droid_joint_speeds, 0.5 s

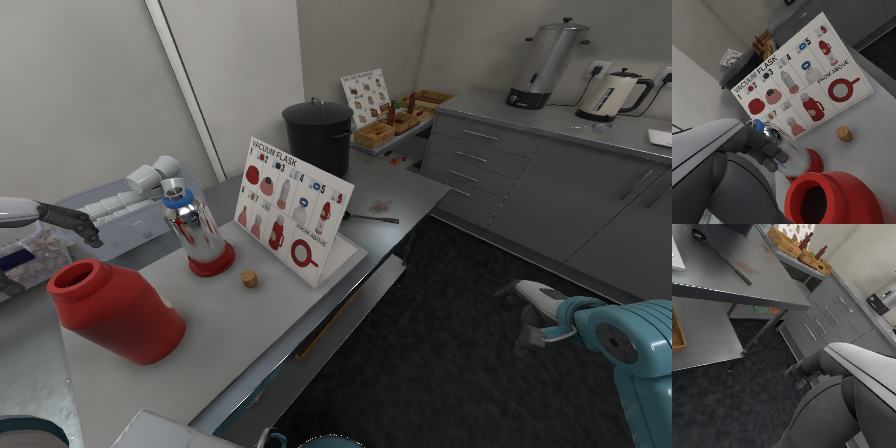R joints 14 29 -6 134 22 -98 24, 428 -266 123, 0 0 -100, 100 0 0, 96, tips 15 -12 123, 21 106 124, 4 106 125. L joints -27 52 85 131 94 -105 -3, 247 477 301, 0 0 -100, -98 17 0, 81, tips 15 1 124, 21 -94 125, 4 -95 125. Torso joints 313. Base. Head 14 43. Camera 147 21 574, 71 18 -68, 25 -97 0

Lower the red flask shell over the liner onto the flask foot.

[0.00, 0.00, 0.00, 0.00, 0.00, 0.01, 0.00, 0.00, 0.000, 0.000, 0.000, 0.000, 0.000, 0.000, 0.000, 0.000, 0.000, -0.17, -0.18, -0.10, 0.06, -0.12, 0.22, -0.15, 0.35, 0.000, -0.014, 0.000, 0.000, 0.015, 0.000, 0.000, 0.014, 0.000, 0.001, 0.000, 0.000, 0.000, 0.00, 0.00]
